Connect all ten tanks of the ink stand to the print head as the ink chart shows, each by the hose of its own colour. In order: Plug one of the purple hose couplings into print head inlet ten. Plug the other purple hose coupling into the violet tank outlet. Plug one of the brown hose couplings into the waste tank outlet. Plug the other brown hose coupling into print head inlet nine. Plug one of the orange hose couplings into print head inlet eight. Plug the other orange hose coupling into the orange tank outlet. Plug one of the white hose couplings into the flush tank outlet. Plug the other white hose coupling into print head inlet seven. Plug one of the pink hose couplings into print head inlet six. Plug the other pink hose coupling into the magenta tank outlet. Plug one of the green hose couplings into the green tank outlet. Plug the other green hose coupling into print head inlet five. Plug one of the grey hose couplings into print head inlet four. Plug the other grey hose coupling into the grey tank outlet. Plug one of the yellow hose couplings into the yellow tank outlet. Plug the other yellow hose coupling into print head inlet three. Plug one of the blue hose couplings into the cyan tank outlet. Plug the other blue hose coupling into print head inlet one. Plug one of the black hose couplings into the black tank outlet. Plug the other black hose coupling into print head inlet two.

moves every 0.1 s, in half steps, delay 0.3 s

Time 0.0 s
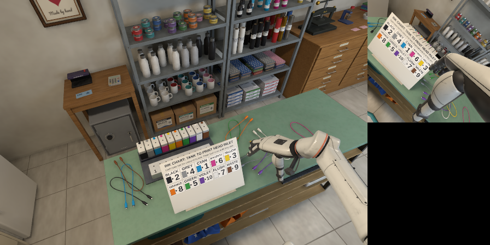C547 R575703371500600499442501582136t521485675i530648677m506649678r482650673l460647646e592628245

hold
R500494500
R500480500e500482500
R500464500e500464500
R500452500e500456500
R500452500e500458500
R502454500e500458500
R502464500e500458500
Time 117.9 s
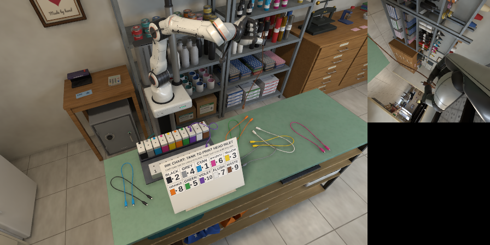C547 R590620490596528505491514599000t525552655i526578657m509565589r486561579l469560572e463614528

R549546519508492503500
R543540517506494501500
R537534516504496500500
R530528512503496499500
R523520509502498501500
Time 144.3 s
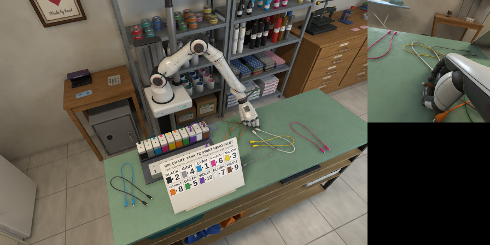C547 R610780501541591503508499400009t525545655i525588657m509562604r486558592l470556585e513642540

hold
hold
hold
Rt499501500
Rt499504500i501496500
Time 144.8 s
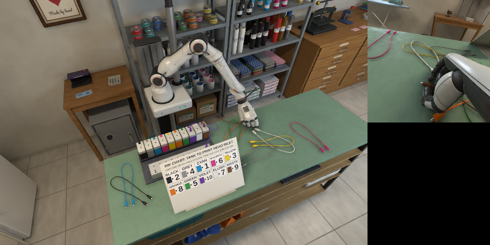C547 R609780501541591503507500400008t525545655i525588657m509561605r486557594l470556585e512642540

Rt499505500i501495500
Ri500494500
Rt499503500i500494500
Rt499503500i500494500
Rt500499500i501497499
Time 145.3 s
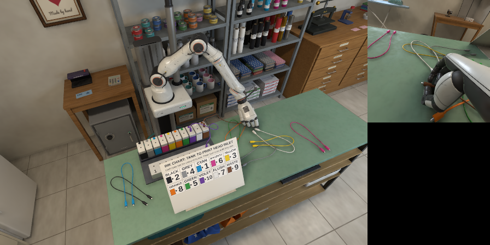C547 R609780501541591503507500400003t525549655i526585657m509561605r486557594l470556585e512642540

Rt500505497i501494496m500500499r500500499l500500499
Rt502514492i503486491m500500496r500500496l500500496
Rt503520489i504482489m500500495l501500496
Rt502516492i503486492m500500495r500500496l501501496
Rt501513494i502489495m500500495r500500496l501501496
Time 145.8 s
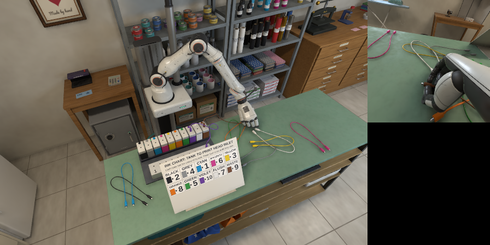C547 R609780501541591503507500400000t524550654i526580656m509561604r486557593l470556584e512642539

Rt501510496i501492497m500500496r500500496
Rm500500496r500501496l500501497
Rm500500496r499501496l500501497
hold
Rm500500496r499501496l500501497
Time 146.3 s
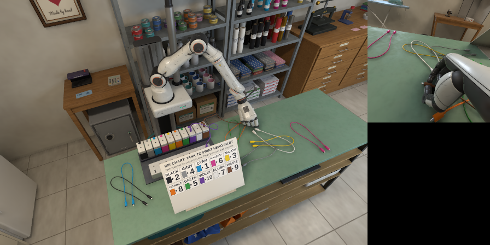C547 R609780501541591503507500400000t525551654i526579656m509562596r486557586l470557578e512642539

hold
Rm500501497l500501497
Rm500502498r500502498
R499494502
R499478502
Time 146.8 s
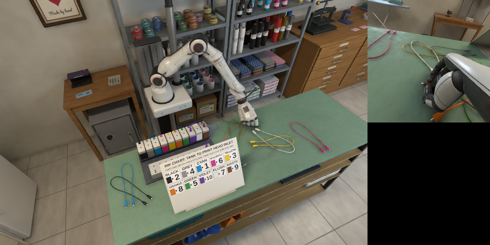C547 R609780501541591503507500400000t525551654i526579656m509562591r486558581l469559574e512642539

R497458501r500502499
R498436499t502511495i502490495
R498420499i502491495
R497402501t502512494i502490495
R497384501501502498500t502515493i502487493
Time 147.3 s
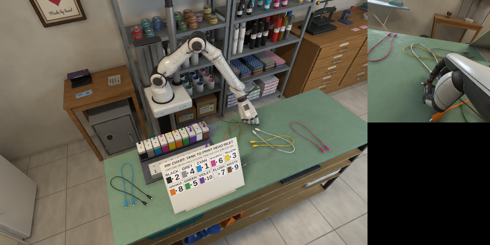C547 R609774501541591502507499400000t524551654i526579656m509564589r486561579l469559572e510639540

R497374501503508495500t503517492i503485492
R494374501506514490500t503519490i504483490
R492374502509522485500t503522489i504481489
R484376499512530481500t503523487i504480488
R465380495516536482500
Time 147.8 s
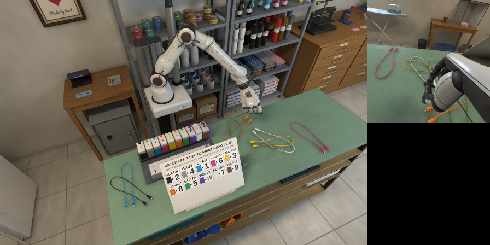C547 R609745501544590502503500400000t525551654i527579656m509564589r486561579l469559572e496626542

R441398489520540487500t504524487i505478488
R416426483526544492500
R400454478530546497500
R397478476529546502500
R402492477530544505500
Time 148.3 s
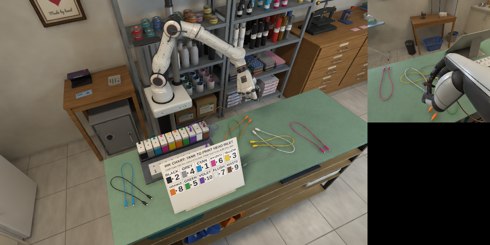C547 R600715499557582497472516405000t525552654i526578656m509564589r486561579l469559572e477616544

R405500479532544506500
R410500477532544506500
R412500478535546505500
R415500478535546505500
R420500477533544504500
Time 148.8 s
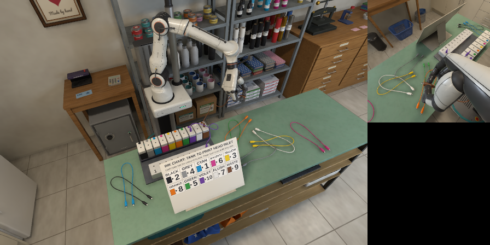C547 R575710493556583496438539432000t525552655i526578656m509564589r486561579l469559572e462612544

R426500475531544503500
R428500472532546501500
R433500468532544501500
R436500463533544499500
R440502460532544498500
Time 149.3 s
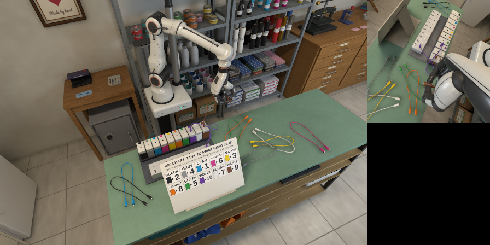C547 R553710487554584499418552478000t525552655i526578656m509564589r486561579l469559572e456611543

R443502455531546496500
R447500453531546496500
R449500450532544494500
R453502447530542493500
R455502444530542490500
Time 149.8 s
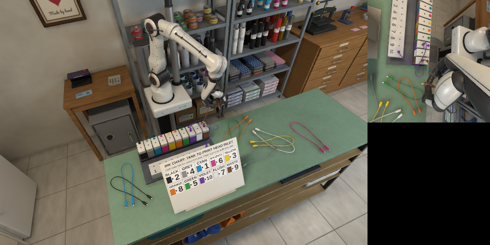C547 R538710477556583501421554529000t525552655i526578656m509564589r486561579l469559572e455611539

R457502440529544487500
R455502439529542487500
R455502437528542485500
R451504434529542483500
R451510434529540483500
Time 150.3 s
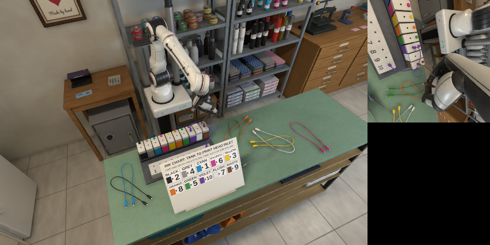C547 R527710461564577500447544572000t525552655i526578656m509564589r486561579l469559572e457613528

R451520432529540480500
R456536438530538481500
R471566463538530484500
R490590486539522487500
R498598499527514491500
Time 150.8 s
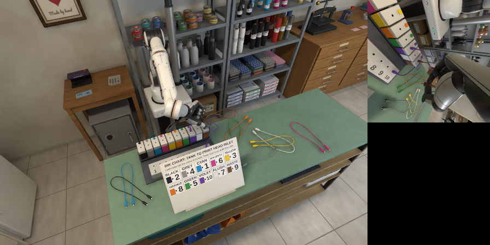C547 R515713442574567494486524596000t525552655i526578656m509564589r486561579l469559572e454618511

R500586504512506496500
R499564506
R500546504
R501522503
hold
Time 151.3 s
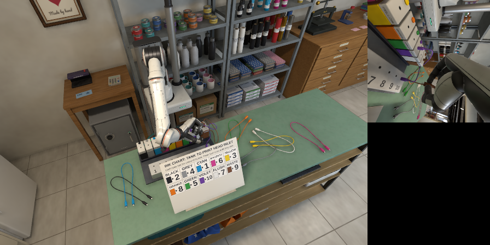C547 R513735439579562500500499600000t525552655i526578656m509564589r486561579l469559572e453631491

Ri504480488
Rt503520489i503484491m500501499r499501499l500501500
Rt502516492i502488494m500501497r499501498l500501498
Rt502512494i502491496m500501498l500501499
Ri502491496r500500499
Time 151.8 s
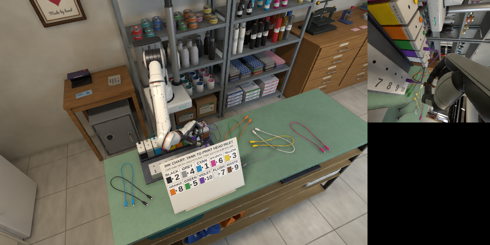C547 R513740439579562499501500600000t525552655i526578657m509564589r486561579l469559572e453633488

Rm500500501r500500501l501500501
R501500503
hold
hold
R498512503502502497500
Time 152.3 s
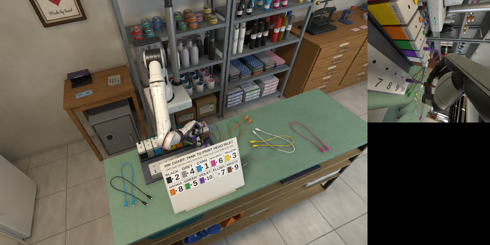C547 R513740439579562499501500600000t525551655i527579657m509565587r486562578l468560571e453633488

R498528503505502492500
R497542501508502491500t502513493i501489495m500499501l501499501
R497546501509502489500i501490495
R498548503507502488500i502489494
R498546503506504490500t502516492i502487493
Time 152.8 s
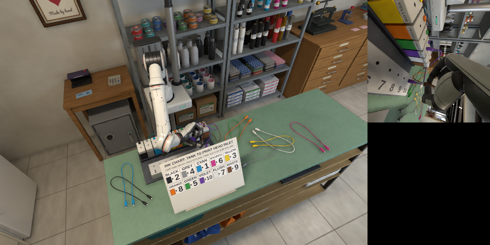C547 R513744440581559500501498600000t525551655i527579657m509565588r486562579l468560572e453635486

R499536502t502513493i502489494
R499526502501500498500t502516492i502487493
R498516503t503518490i503485491
R499510502t502514493i502489494m500501499l500500499
R499508502t502512494i502491496m500501500
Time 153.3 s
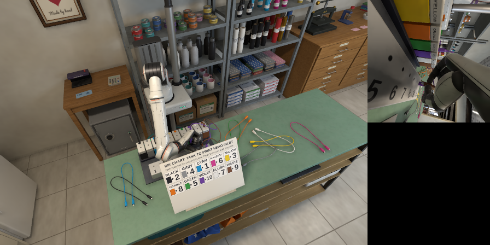C547 R513755440585552502503491600000t525552654i526579657m509564589r486562579l469559572e452645477

R499506502
R496504502l501500500
R493502500
R491502499t502514493i502488494l501500501
R490502501t503517491i503485492
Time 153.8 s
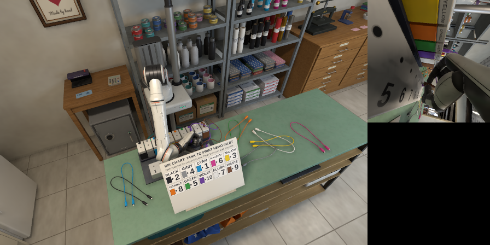C547 R513758440585552503502491600000t525552654i526579657m509565588r486562579l468559571e453648475

R486502500t503519490i503483491
R484502499t504521489i503481489
Rt504523487i501478487
R497502501t505523486i502477484
Rt505521488i504479487
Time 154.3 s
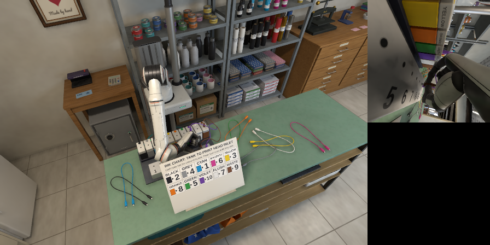C547 R511759440585553502503491600000t524553654i529579658m509565588r486562579l469559572e452648475

Rt506523486i504477484
Ri504477485
hold
hold
R501502503
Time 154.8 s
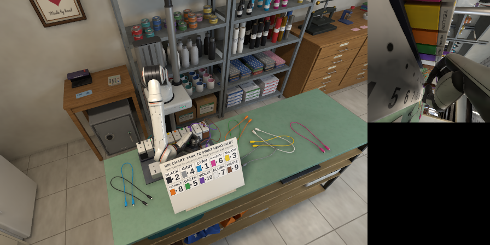C547 R510759439585552502503491600000t524553654i526580658m509565588r486562579l469559572e451648475

R501506503
R501508503
R501510503
R501512503
R501512503
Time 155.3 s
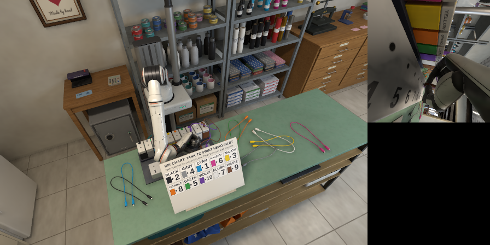C547 R510760439585552502503491600000t523553654i526580658m509565588r486562579l469559572e451648475

R501514503
R501514503
R501512503
hold
hold
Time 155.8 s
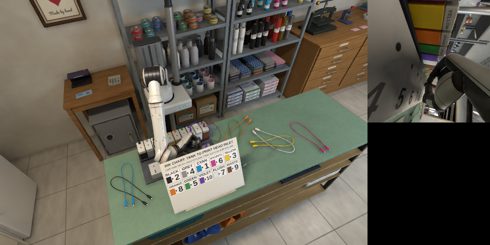C547 R510761439585553502503491600000t523553654i526580658m509565588r486562579l469559572e451649474

R501502503t503512494i502488493
R501498503t501500500i500499500
R499494502t500499500i500501500
R496490502t500498500i500502500
R490480501t500498500i500503500
R483470501t500497500i500503500
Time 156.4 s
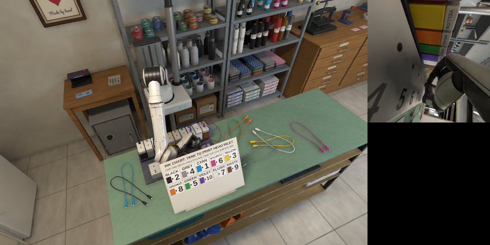C547 R510761439585553502503491600000t524552654i526580658m509565588r486562579l469559572e451649474

R480458502t500492500i499509499m500498506r500498505l501498505
R483446501t500488500i498512499m500499508
R487426502t500492500i498509499m500499508r500497509l501497508
R487408502i499504499m500500509r500500506l500499505
R489396503m500499508r500501505l500500504
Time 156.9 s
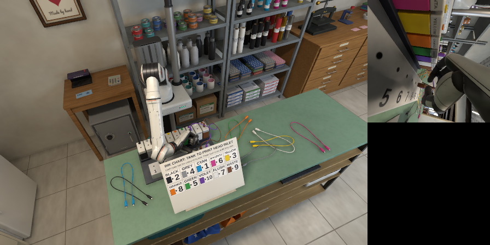C547 R507754439585553502503492600008t524546654i525587657m509563592r486560582l469558574e450645477

R492394502m500499507r500500503l501500502
R498412503m500500503l501500502
R501434503t501500500m500500502r500499502l501500502
R502466501r500499502l500500502
Rr500499502
